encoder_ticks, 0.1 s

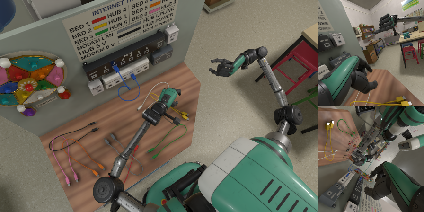R joints 37 72 -5 90 -29 81 23, 514 -310 322, 74 67 -10, -68 73 -7, 17, tips 15 24 124, 15 69 125, 6 43 74, -10 40 66, -22 39 60. L joints 76 31 -67 106 74 -35 18, 500 -127 190, 0 -58 -82, -55 68 -48, 17, tips 15 -25 124, 15 -69 125, 6 -43 74, -10 -40 66, -21 -39 59. Torso joints 192. Base. Camera 237 261 1099, 28 -29 -92, -55 -83 9
2469,2863,1991,3074,1722,2971,2310,17,15,24,124,15,69,125,6,43,74,-10,40,66,-22,39,60,2916,2405,1280,3250,2889,1648,2251,17,15,-25,124,15,-69,125,6,-43,74,-10,-40,66,-21,-39,59,192,0,0,2048

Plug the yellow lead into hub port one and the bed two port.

2469,2863,1991,3073,1722,2972,2310,17,15,24,124,15,69,125,6,43,73,-10,41,65,-21,39,59,2925,2328,1251,3146,3015,1558,2193,17,15,-25,124,15,-69,125,6,-43,74,-10,-40,66,-21,-39,59,192,0,0,2048
